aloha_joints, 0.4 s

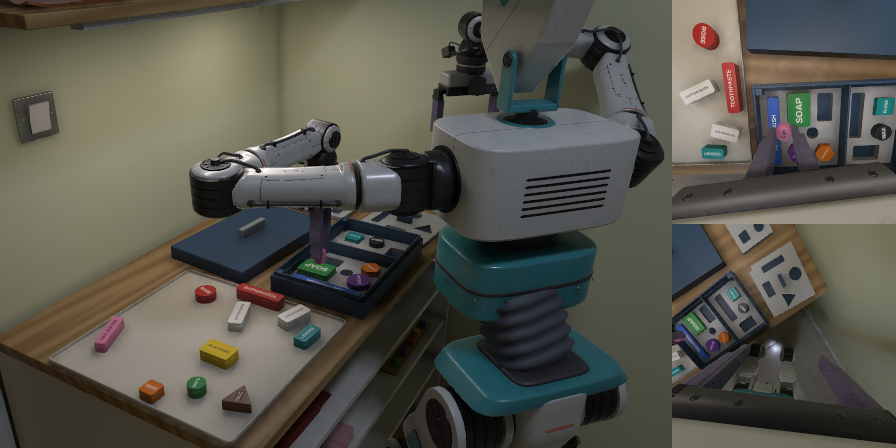R joints 124 24 -91 101 -57 96 -101, 367 -61 1094, 0 0 -100, 0 -100 0, 128. L joints 85 80 -82 136 91 -93 -75, 307 304 901, 0 0 -100, 75 -66 0, 27. Torso joints 323. Base. Camera -824 678 1523, 85 -31 -42, -33 -94 2
[1.483, 1.390, -1.429, 2.381, 1.597, -1.623, -1.301, 0.21, 2.158, 0.418, -1.586, 1.763, -1.000, 1.683, -1.767, 1.00, 0.323, 0.000, 0.000, 0.000]

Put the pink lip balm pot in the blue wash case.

[1.509, 1.113, -1.489, 2.335, 1.565, -1.602, -1.169, 0.16, 2.159, 0.416, -1.585, 1.762, -0.998, 1.684, -1.766, 1.00, 0.322, 0.000, 0.000, 0.000]
